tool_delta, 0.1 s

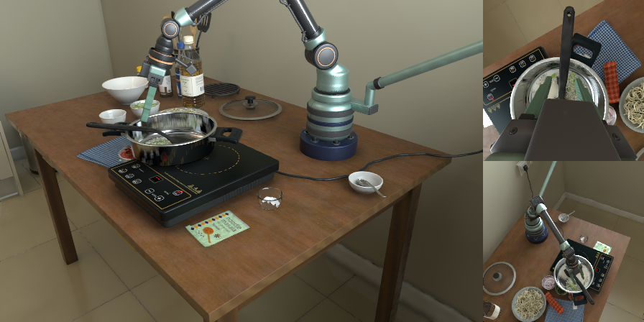R -269 381 1046, -37 93 -8, -12 4 99, 48. Camera 556, -1 45 89, 100 3 0

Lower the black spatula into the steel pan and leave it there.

R509499460500500500506
